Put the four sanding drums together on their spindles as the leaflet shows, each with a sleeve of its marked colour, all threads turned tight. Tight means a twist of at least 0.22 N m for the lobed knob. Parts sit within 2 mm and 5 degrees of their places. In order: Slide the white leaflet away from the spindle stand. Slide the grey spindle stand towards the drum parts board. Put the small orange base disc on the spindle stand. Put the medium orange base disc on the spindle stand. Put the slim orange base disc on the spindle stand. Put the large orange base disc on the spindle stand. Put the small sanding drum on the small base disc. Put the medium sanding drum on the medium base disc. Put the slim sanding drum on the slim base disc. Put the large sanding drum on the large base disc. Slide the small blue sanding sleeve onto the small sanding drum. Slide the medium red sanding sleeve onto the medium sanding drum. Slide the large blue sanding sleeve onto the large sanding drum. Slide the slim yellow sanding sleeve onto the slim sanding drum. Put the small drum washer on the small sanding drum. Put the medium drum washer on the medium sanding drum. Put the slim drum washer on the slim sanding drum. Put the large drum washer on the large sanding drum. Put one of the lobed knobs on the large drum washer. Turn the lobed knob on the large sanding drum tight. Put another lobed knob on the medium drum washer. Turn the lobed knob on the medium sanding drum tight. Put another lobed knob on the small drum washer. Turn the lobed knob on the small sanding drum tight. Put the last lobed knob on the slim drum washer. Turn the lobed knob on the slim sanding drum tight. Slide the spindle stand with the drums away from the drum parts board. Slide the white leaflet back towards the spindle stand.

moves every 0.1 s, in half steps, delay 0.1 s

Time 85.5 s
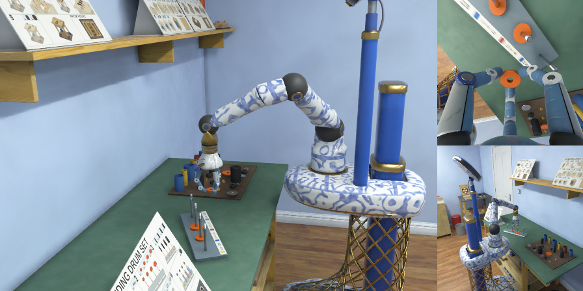C516 R491655628501600502452499588029t500478646i520511646m480511646e565558617

R492494391t500507498i492494497m508496497e503532470
R492496391t500508497i491493496m509495496e498536474
R490500393t500509496i489493495m510493495e492542475
R491506397t500510496i488493495m511493495e488546476
R492516407i488493494
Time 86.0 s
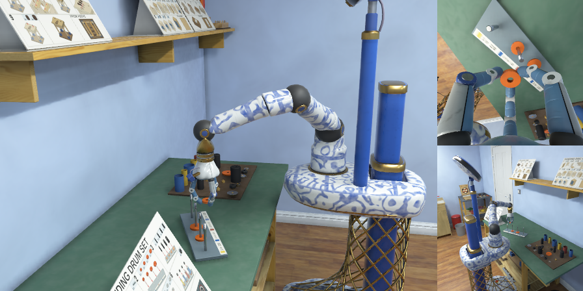C516 R489653599501600502452499588029t500478646i520511646m481512646e565568609

R494522425
R495526454
R497524478
R498514492t500509496i489494495m510493495
R500504498t500506497i492496497m507495497
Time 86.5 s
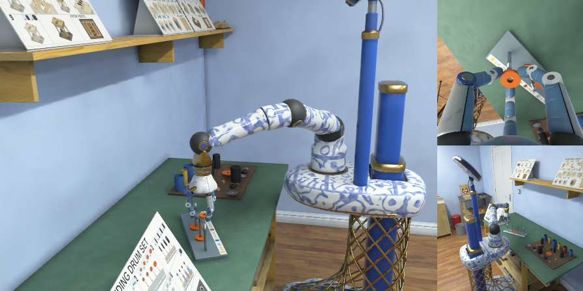C516 R487659580501600502452499588029t500478646i520511646m481511646e561578606

hold
Ri493495497
R500502500
R500512498
R500520498
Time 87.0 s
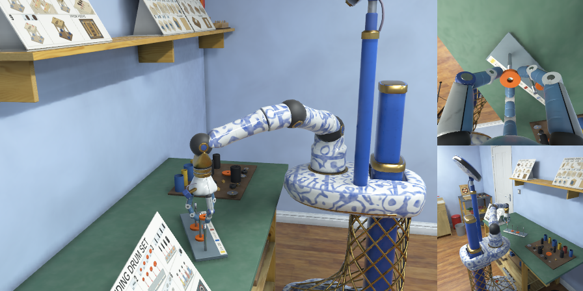C516 R487660579500600501452499588029t500477646i520511646m480511646e561578606

R500520498
R500516500
R500512500
R500514500
R500516500
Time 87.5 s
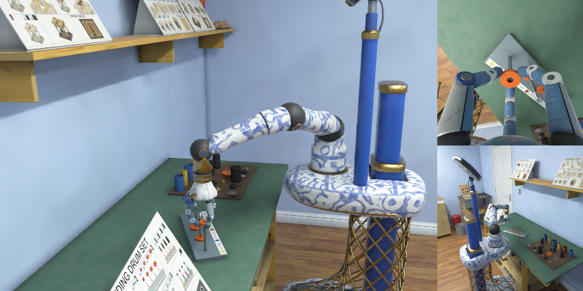C516 R487664579501600501452499588029t500477646i520511646m480511646e561581605

R500522500
R500534500
R500546500
R500556500
R500560500
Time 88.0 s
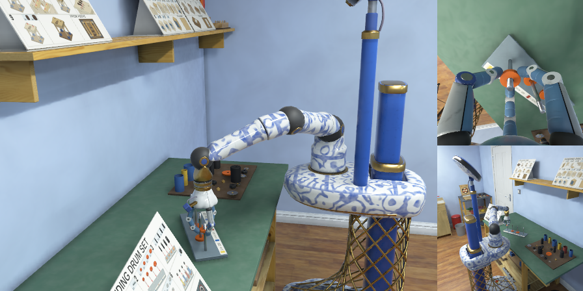C516 R487672579501600501452499588029t500477646i520511646m480511646e560584605

R500556500e494536493
R500548500e496534493
R500538500
R500524502t500504499i495497498m505497498
R500512500500498500500t500501500i499499500m501499500
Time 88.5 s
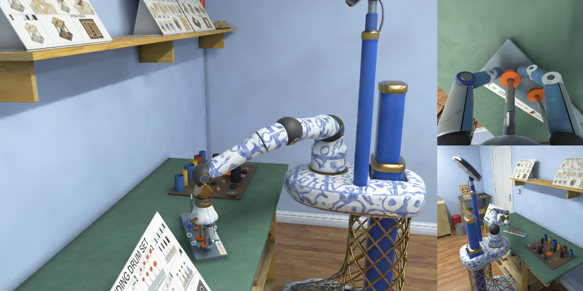C516 R487685579501600502452499588029t500478645i520511646m480511646e558593604

R500502500t500499500i501500500m499500500
Rt500499500i501501500m499501500
Rt500498500i502501500m498501500
Rt500498500i502501500m498501500
Rt500494500i506504500m495503500
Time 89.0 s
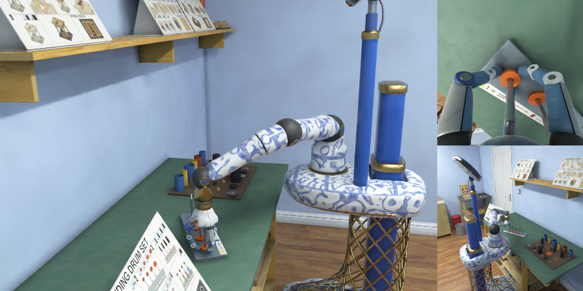C516 R487688579501600502451499587034t500475646i522512646m478512646e558594604

Rt500494500m495503500
Rt500495500
hold
R500496500m499501500
R500480500
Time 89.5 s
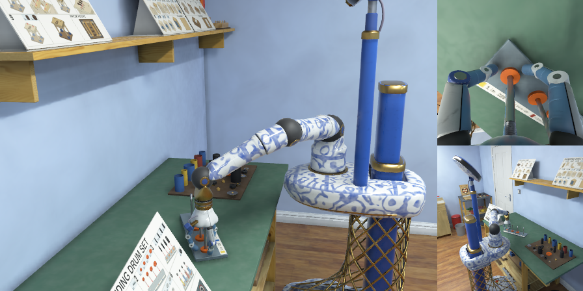C516 R487688579501600502451499587047t500468646i527515646m473515646e558594604

R500462500
R500450500
R500444502t500495500i504503500m496502500
R500438502t500490500i509506500m491505500
R500436502t500487500i512507500m488507500
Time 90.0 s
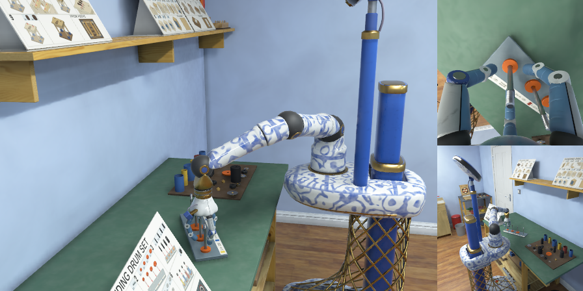C516 R487676579501600501451499587052t500465646i529517646m471517646e559587604

R502436508
R503436522
R506438550500498500500e519448510
R506444577500496500500
R509456597500492500500
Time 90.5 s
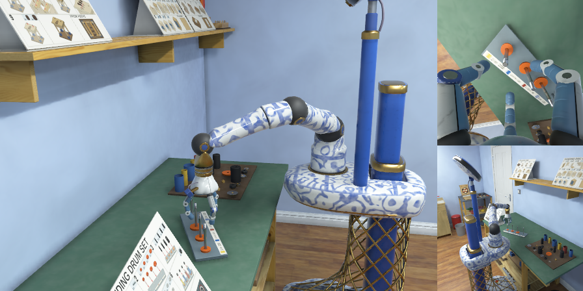C516 R488661584500600501451499587075t500454646i539523646m460523646e563576606

R510468607501490498500
R510476611501488498500
R511482613502486500500e506452534
R511488615502484500500e502458534
R511492615502482500500e497464538
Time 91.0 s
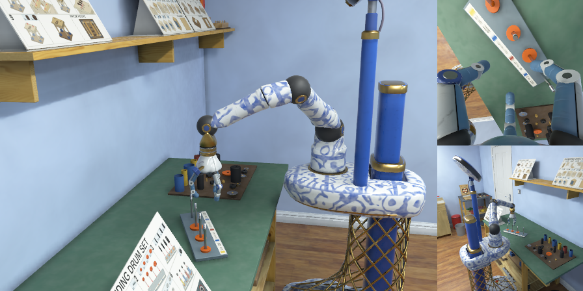C516 R491652614500600500441500581076t500454646i540523646m460523646e566559615

R511494615502480500500e491468541
R511496615502482500500e488470544
R511498613501482498500e484474545
R511500613501482498500e483478547
R511502615500482500500e481482548
